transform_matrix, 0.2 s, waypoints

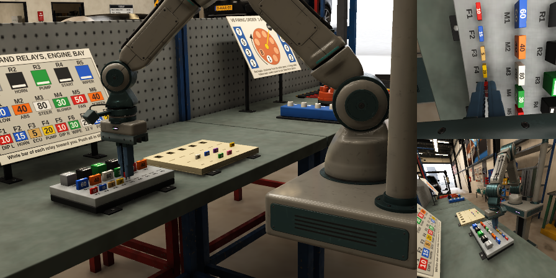R 526 247 915, -1 0 -100, 100 -2 -1, 4. Base. Camera -342 1062 1247, 59 -78 -22, -80 -60 -4
matrix: 0.017 1.000 -0.009 0.526 1.000 -0.017 -0.002 0.247 -0.003 -0.009 -1.000 0.915; gripper: 0.004
base: 0.000 0.000 0.000

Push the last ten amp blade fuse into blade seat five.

matrix: 0.010 1.000 -0.011 0.526 1.000 -0.010 -0.004 0.246 -0.004 -0.011 -1.000 0.911; gripper: 0.002
